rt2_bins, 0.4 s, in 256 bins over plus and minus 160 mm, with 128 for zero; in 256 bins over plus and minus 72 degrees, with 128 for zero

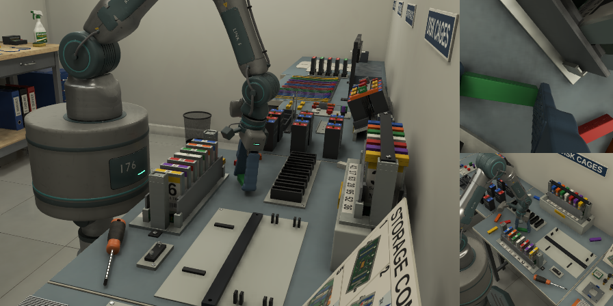R 444 135 880, -23 5 -97, -70 68 20, 74. Base. Camera 1017 -831 1343, -50 79 -34, 84 54 2

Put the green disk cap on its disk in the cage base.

0 112 106 197 129 127 133 71 128 128 128
